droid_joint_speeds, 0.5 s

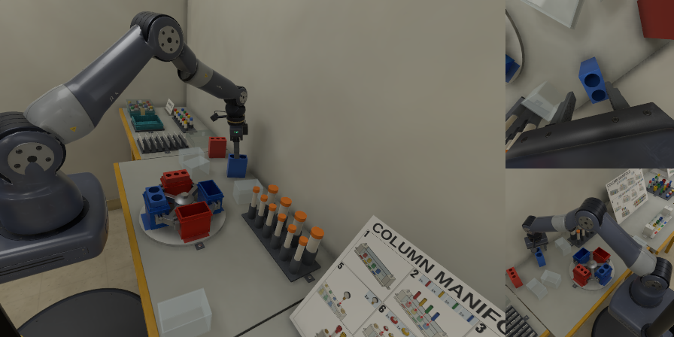R joints -19 59 55 -6 60 48, 648 179 920, 12 -6 -99, 44 90 0, 58. Torso joints 540. Base. Camera 195 -583 1363, 50 70 -50, 85 -50 15

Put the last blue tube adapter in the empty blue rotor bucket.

[0.00, 0.08, -0.13, 0.01, 0.05, -0.16, 0.47, 0.000, 0.000, 0.000, 0.000]
